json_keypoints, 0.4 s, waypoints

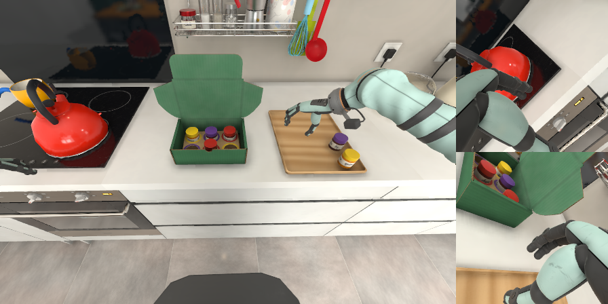R 536 -231 1020, 8 10 -99, 62 78 13, 54, tips 12 6 105, 18 73 106, 3 73 105. L 329 449 1037, 0 0 -100, -100 0 0, 81, tips 13 10 103, 18 -89 104, 3 -89 105. Base. Head -2 42. Camera 141 -2 1365, 66 -2 -76, -3 -100 0
{"right": {"points": [525.9, -242.6, 1138.8, 512.5, -259.7, 1015.0, 558.6, -201.9, 1024.5], "thumb": [12.4, 6.0, 104.7], "index": [18.0, 72.9, 105.6], "middle": [3.3, 73.1, 105.4]}, "left": {"points": [328.6, 449.4, 1157.4, 278.2, 449.3, 1037.5, 378.8, 449.1, 1037.3], "thumb": [12.7, 10.3, 103.3], "index": [17.8, -89.0, 104.3], "middle": [3.5, -89.5, 105.3]}, "base": [0.0, 0.0, 0.000], "head": [-0.030, 0.728]}

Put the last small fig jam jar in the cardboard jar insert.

{"right": {"points": [533.5, -402.4, 1129.4, 519.8, -419.9, 1005.7, 566.0, -362.1, 1014.8], "thumb": [12.4, 5.6, 104.7], "index": [17.9, 73.2, 105.6], "middle": [3.3, 73.3, 105.4]}, "left": {"points": [328.7, 449.0, 1157.5, 278.2, 449.0, 1037.6, 378.8, 448.9, 1037.5]}, "base": [0.0, -0.2, 0.000]}
